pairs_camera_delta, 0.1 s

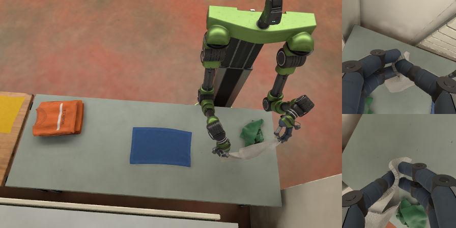R 324 256 1511, 10 61 79, -66 -55 51, 0, tips 0 -10 146, 12 7 148, -12 5 148. L 621 147 1351, -16 92 35, -95 -5 -31, 0, tips 0 4 140, 12 -6 144, -12 -6 144. Base. Camera 2599, 2 -40 -91

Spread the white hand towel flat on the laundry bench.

R: position x=+2 y=+3 z=+2 rotation rx=+0.4 ry=+0.7 rz=-0.1 thumb thumb_x=+0 thumb_y=+30 thumb_z=-17 index index_x=+0 index_y=-23 index_z=-13 middle middle_x=+0 middle_y=-22 middle_z=-12 | L: position x=+0 y=+0 z=-1 rotation rx=-0.2 ry=+0.2 rz=+0.2 thumb thumb_x=+0 thumb_y=-14 thumb_z=-8 index index_x=+0 index_y=+14 index_z=-7 middle middle_x=+0 middle_y=+13 middle_z=-6 | base forward=+0 left=+0 turn_left=+0.0
